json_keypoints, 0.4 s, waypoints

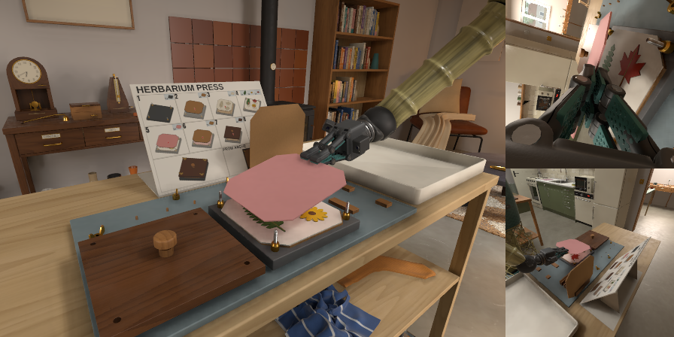R 835 -169 946, 26 94 -24, -5 -23 -97, 1. Base. Camera 555 380 1140, 60 -72 -34, -77 -64 1
{"arm": {"points": [804.6, -281.6, 974.1, 835.9, -166.7, 956.1, 834.8, -171.6, 935.2]}, "base": [0.0, 0.0, 0.000]}

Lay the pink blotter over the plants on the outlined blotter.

{"arm": {"points": [800.8, -276.3, 944.3, 832.1, -161.5, 925.8, 831.1, -166.1, 906.4]}}
